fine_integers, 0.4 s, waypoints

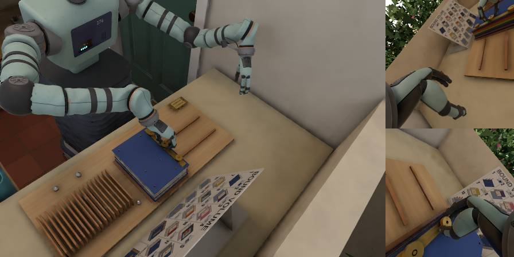R 593 -135 102, 0 -1 -100, 98 19 0, 18, tips 13 23 104, 21 53 106, 6 54 105. L 667 228 168, 0 0 -100, -73 68 0, 60, tips 13 -3 104, 18 -76 105, 4 -76 105. Base. Camera 913 -549 858, -30 55 -78, 81 58 10
59346,-13464,10215,20011,24187,-113,1843,1302,2266,10425,2100,5290,10581,574,5449,10535,66714,22848,16761,-12500,28821,-42,5999,1302,-317,10416,1778,-7564,10526,355,-7586,10540,0,0,0

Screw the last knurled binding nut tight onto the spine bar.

59686,-13838,10153,10686,29561,-77,2483,1225,1952,10423,2120,5683,10523,569,5814,10545,66721,22777,16766,-12499,28816,-21,5958,1317,-382,10422,1773,-7594,10519,355,-7596,10542,3,6,3
